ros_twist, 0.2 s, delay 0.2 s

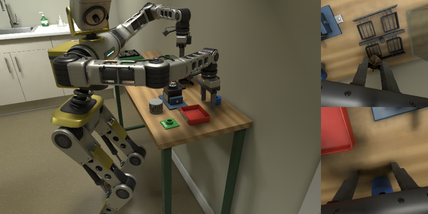R 532 30 19, 5 2 -100, -49 87 -1, 71. L 393 255 145, 0 0 -100, 1 100 0, 26. Base. Camera 482 -887 483, -16 86 -48, 99 17 -2

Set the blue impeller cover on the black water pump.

right_twist: {linear: {x: 0.061, y: 0.037, z: -0.006}, angular: {x: 0.07, y: -0.14, z: 0.00}}
right_gripper: {position: 0.074}
left_twist: {linear: {x: 0.000, y: 0.000, z: 0.000}, angular: {x: 0.00, y: 0.00, z: 0.00}}
left_gripper: {position: 0.020}
cmd_vel: {linear: {x: 0.000, y: 0.000}, angular: {z: 0.00}}
